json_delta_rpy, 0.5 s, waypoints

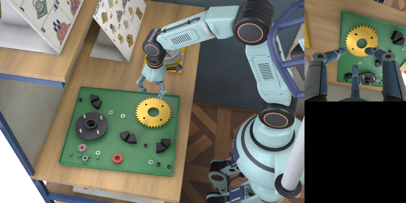R 425 -80 136, 1 0 -100, 25 97 0, 56, tips 0 -36 147, 31 18 147, -32 18 147. Base. Camera 290 795 1255, 9 -59 -81, -98 -17 1

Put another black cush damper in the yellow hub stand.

{"arm": {"position": {"x": -62.9, "y": 168.5, "z": -12.9}, "rotation": {"roll": -0.1, "pitch": 0.2, "yaw": 7.3}, "thumb": {"thumb_x": 0.0, "thumb_y": -0.1, "thumb_z": 0.0}, "index": {"index_x": 0.1, "index_y": 0.0, "index_z": -0.1}, "middle": {"middle_x": 0.0, "middle_y": 0.1, "middle_z": -0.1}}, "base": {"forward": 0.0, "left": 0.1, "turn_left": 0.0}}
